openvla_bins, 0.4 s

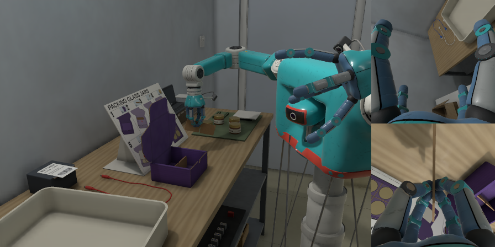R 43 2 1403, 5 97 24, -48 23 -85, 1, tips 0 -7 123, 9 0 122, 0 8 122, -7 0 123. L 183 -45 543, -91 34 24, 26 0 97, 126, tips 0 73 123, 73 0 123, 0 -73 123, -73 0 123. Base. Camera 584, -3 -95 -32

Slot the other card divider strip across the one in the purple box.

126 128 101 139 18 106 0 128 128 128 128 128 128 128 128 128 128 128 128 128 128 128 128 128 128 255 128 128 128 128 128 128 128 128 128 128 128 128 128 128 128
